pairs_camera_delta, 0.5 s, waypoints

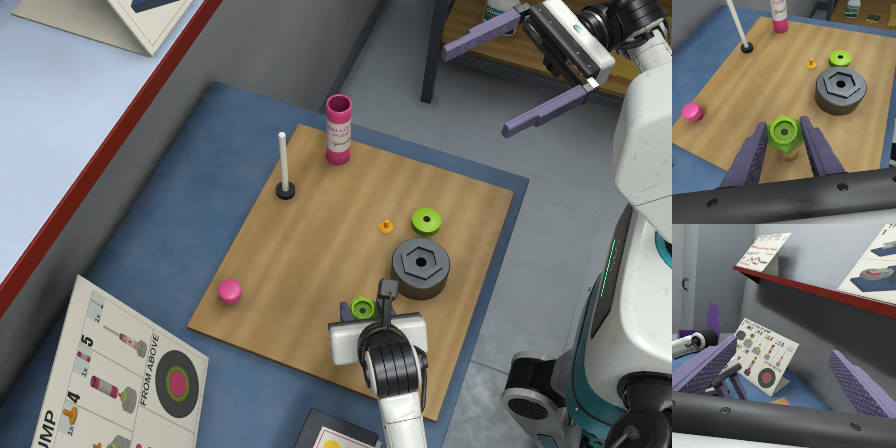R 189 -177 1052, -86 45 -23, -50 -78 38, 128. L 41 131 1242, -11 -18 98, 99 -11 9, 45. Base. Camera 1239, 1 -55 -84

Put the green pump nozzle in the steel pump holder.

R: position x=+1 y=+0 z=+0 | L: position x=+49 y=-85 z=-21 rotation rx=+0.0 ry=+0.0 rz=+0.1 grip=-10 | base forward=+0 left=+0 turn_left=+0.0
